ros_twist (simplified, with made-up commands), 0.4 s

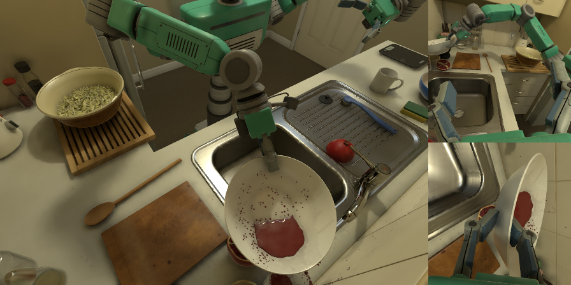R 677 -365 401, 64 -2 -77, 67 -49 56, 6. L 501 88 546, -20 -98 -7, -91 15 39, 116. Base. Camera 818 -628 808, -51 37 -78, 58 82 1

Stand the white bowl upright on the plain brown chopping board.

right_twist: {linear: {x: -0.114, y: -0.117, z: -0.051}, angular: {x: -0.21, y: -0.33, z: -0.16}}
right_gripper: {position: 0.000}
left_twist: {linear: {x: 0.000, y: 0.001, z: 0.000}, angular: {x: 0.00, y: 0.00, z: 0.00}}
left_gripper: {position: 0.116}
cmd_vel: {linear: {x: 0.000, y: 0.000}, angular: {z: 0.000}}
